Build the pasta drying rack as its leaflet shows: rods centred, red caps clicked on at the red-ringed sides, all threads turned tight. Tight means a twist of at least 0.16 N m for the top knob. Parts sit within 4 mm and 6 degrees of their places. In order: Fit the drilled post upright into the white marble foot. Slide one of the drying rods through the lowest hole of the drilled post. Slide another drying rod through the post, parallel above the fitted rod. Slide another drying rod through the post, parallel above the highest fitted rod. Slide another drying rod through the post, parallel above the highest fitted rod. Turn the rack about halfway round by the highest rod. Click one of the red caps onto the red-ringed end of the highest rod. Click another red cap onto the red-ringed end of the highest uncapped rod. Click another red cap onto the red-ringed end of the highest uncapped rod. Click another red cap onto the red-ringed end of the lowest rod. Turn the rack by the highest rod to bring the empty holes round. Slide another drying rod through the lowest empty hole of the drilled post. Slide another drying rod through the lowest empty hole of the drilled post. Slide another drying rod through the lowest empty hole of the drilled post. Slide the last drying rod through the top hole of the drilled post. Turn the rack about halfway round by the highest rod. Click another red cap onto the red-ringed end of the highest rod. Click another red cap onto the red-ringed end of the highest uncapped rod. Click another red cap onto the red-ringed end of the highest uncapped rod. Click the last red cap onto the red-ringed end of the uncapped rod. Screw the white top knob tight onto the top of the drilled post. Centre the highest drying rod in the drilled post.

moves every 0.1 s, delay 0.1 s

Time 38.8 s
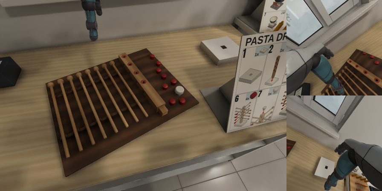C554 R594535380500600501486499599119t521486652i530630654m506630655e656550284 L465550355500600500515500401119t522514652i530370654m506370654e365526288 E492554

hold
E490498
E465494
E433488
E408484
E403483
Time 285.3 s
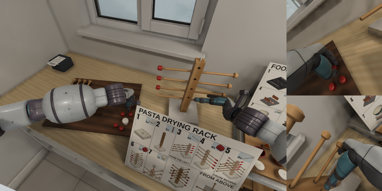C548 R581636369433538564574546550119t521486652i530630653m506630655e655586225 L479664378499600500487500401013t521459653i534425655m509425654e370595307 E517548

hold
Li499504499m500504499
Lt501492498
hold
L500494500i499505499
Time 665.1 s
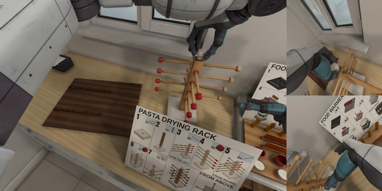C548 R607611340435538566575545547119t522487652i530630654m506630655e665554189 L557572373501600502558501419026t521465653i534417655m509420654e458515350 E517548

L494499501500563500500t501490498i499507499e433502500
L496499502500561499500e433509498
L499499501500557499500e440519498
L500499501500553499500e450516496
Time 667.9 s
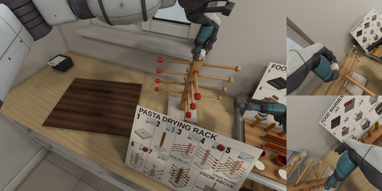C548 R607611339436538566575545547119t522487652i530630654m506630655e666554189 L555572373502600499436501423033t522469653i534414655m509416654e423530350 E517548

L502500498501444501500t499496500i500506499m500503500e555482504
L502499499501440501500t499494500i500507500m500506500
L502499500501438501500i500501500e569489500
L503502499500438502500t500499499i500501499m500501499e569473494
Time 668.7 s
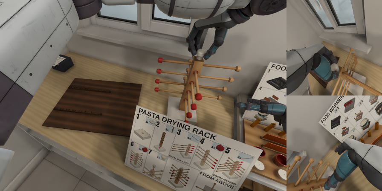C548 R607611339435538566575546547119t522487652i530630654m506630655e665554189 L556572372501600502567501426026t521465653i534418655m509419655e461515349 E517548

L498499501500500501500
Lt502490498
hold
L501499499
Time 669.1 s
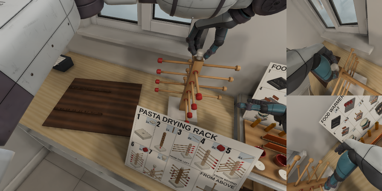C548 R607611339436538566575545547119t522487652i530630654m506630655e666554189 L556572373500600502568502427025t521465653i534419654m509419654e462515349 E517548

hold
hold
hold
hold
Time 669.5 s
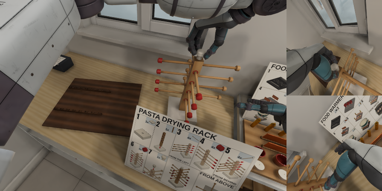C548 R607611339435538566575546547119t522487652i530630654m506630655e665554189 L556572372500600502568502427025t521465653i534418654m509419654e462515349 E517548

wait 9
Lt503490498
hold
hold
hold
hold
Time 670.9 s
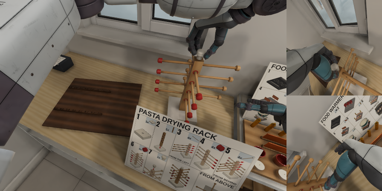C548 R607611339435538566575546547119t522487652i530630654m506630655e665554189 L556572372500600502568502427025t522465653i534418654m509420654e462515349 E517548

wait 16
L499499500500524500500e476492501
L499499500500548500500
L496499500500562500500e433495502
L495499500500563499500e429503500
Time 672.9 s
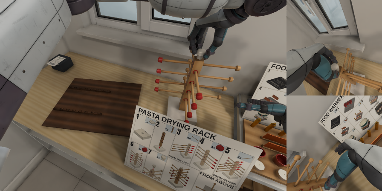C548 R607611339435538566575546547119t522487652i530630654m506630655e665554189 L556572373500600502543502410025t523465653i534418654m509420654e453513350 E517548

L496499501500560499500e432509498
L498499502500557499500e440517497
L500499502500552499500e452516496
L500499502499547498500e463510495
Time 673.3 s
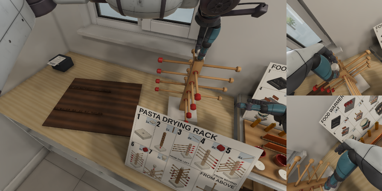C548 R607611339435538566575545547119t522487652i530630654m506630655e666554189 L556572373500600501463501407025t523465653i534418654m509420654e430515349 E517548

L499499501499544498500t499489498m499503500
L499499501499542498500
L500499502499540498500
L500500502499539499500e498520502
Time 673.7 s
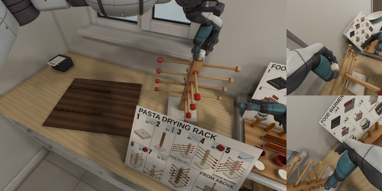C548 R607611339435538566575545547119t522487652i530630654m506630655e666554189 L555572373501600500415501447025t523465653i534418654m509420655e419521348 E517548

L501499502500539499500e508529505
L502499501500541499500e518547507
L502500501499542500500e532563508
L501500502499544500500t500494498i499504499m500502499e547562507
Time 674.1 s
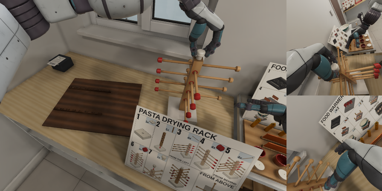C548 R607611339436538566575546547119t522487652i530630654m506630655e665554189 L556572374501600500400501498024t522464654i534418654m508420655e421533350 E517548

L501501502499549500500t500499500i500501500m500501500
L501500500499546500500t500501500i500499500m500499500
L501499499500512501500
L500500499500473502500t500501500i500499500m500498500e472489498
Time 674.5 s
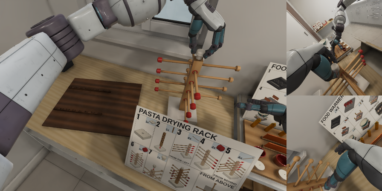C548 R607611339436538566575545547119t522487652i530630654m506630655e665554189 L556571374502600498418503557026t523465654i534417655m508420655e439550352 E517548

L496500499500452501500t500501500i500499500e450479496
L495499498500452499500t500503500i500497500m500496500e453477495
L497500498500455499500t500503500i500497500m500497500e465481495
L501500498500457499500
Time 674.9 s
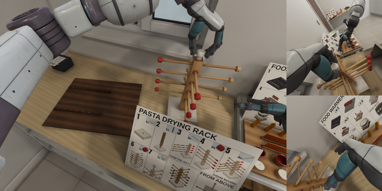C548 R607610339435538566575545547119t522487652i530630654m506630655e666554189 L556572374500600498401501513030t522467654i534415655m508417655e427544351 E517548

L502499499500458499500i500500499e483474496
L501501498500459499500i500501500m500499500
L499499498501458499500i500502500
L499501497501457500500e512482502
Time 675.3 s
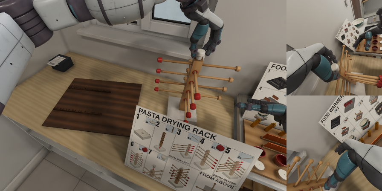C548 R607611339435538566575546547119t522487652i530630654m506630655e665554189 L555572373501600499410501457034t522469654i534414654m508415655e419535349 E517548

L501499499501456500500t499500499m501500499
L502500499500452500500e532481504
L502500499500447501500t499499500m501501500
L502500498501443501500t500496500m500504500e557482504
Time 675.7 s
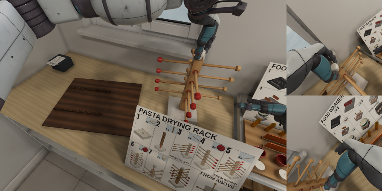C548 R607611339435538566575546547119t522487652i530630654m506630655e666554189 L555572373503600499451501413033t522469653i534415655m509415654e426528351 E517548

L502501498501439502500m500505500
L503499499501438502500t500495500m500505500e569489500
L503501499500438502500t500496500m500501500e567473494
L502500500501464502500t500499500i499501500m500501500e540459491
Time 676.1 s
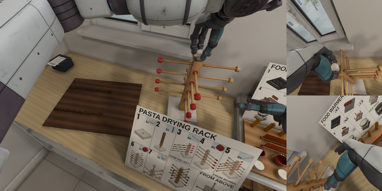C548 R607611339436538566575545547119t522487652i530630654m506630655e665555189 L556572373503600501530500405028t521466653i534415655m509419655e449525352 E517548

L500497500502510502500t501495499i499503500m500502499e493465494
L496498500501547501500t502492498i499506499m500505498
L493498501500562500500t501492498i500505499e435498500
L494499502500562500500t500492498i500506499e433507499
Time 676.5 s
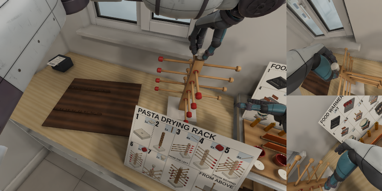C548 R607611339435538566575546547119t522487652i530630654m506630655e664554189 L556572372500600502532501405026t522464653i533415655m509420654e449513350 E517548

L498498502500558499500e438512497
L501500501500554499500t500491497i499507498m500503499
L501499501499549498500t500491498
L500500501499545498500e468519497
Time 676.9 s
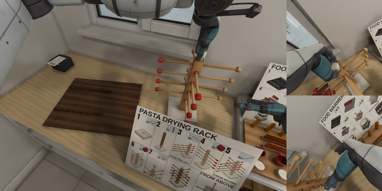C548 R607611339436538566575545547119t522487652i530630654m506630655e666554189 L556572373500600501454501411024t522463653i534416655m509422653e428517349 E517548

L499500502499543498500
L499500502500541499500
L500499502499540499500
L502500502499540499500
